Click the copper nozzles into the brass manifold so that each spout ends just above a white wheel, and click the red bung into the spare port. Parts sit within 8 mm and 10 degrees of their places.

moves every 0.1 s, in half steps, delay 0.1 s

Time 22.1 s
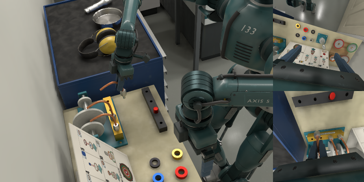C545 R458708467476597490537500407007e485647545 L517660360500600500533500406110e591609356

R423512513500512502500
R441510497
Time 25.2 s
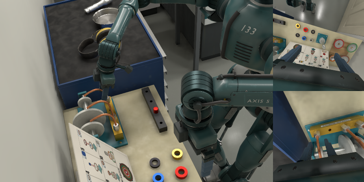C545 R442719469475596492529500404040e484654542 L517660360501600500533500406110e591609356

R504498501
R521488505
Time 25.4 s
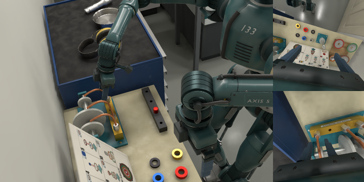C545 R443719469475596493529500404040e484654542 L517660360501600500533500406110e591609356

R541476507
R565474502499500506500
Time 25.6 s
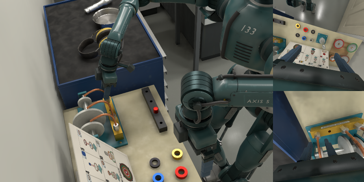C545 R446718470475596493529500404040e485653543 L516660360501600500533500406110e591609356

R583482496496500509500e507478524
R589500485495500513500e503488507
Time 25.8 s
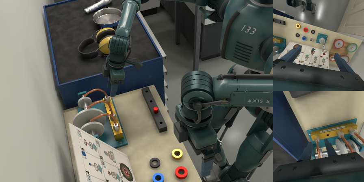C545 R454715470472596492529500404040e485652546 L517660360501600500533500406110e591609356

R590512475495500515500e498506491
R589520469495498515500
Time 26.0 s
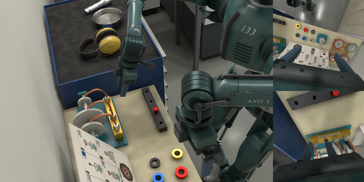C545 R464715468466594490529500404040e486650548 L517660360500600500533500406110e591610356

R587524468496498518500
R585524468494500517500
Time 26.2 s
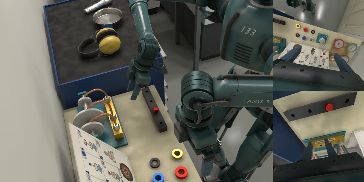C545 R476718464459590487530500405040e485652543 L517660360501600500533500406110e591610356

R582522471495500515500
R569518477495500511500
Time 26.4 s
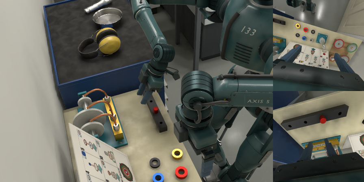C545 R483720461455588486530500405040e484654540 L517660360500600500533500406110e591610356

R549514482496500509500
R525508491
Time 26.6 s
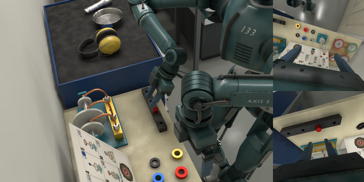C545 R490722459451586484530500405040e483656533 L517660360500600500533500406110e591610356

hold
R500500500
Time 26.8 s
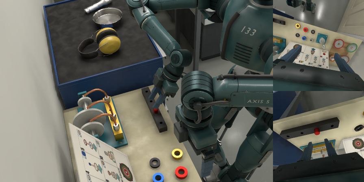C545 R492723458450585484530500405040e483658530 L517660360501600500533500406110e591610356

hold
R500504500
R500524498
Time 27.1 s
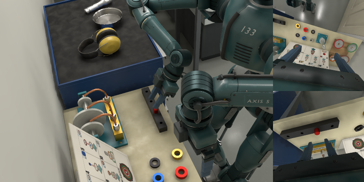C545 R492723458450585484530499405040e483658530 L517660360501600500533500406110e591610356

R501546496502498500500
R500550498
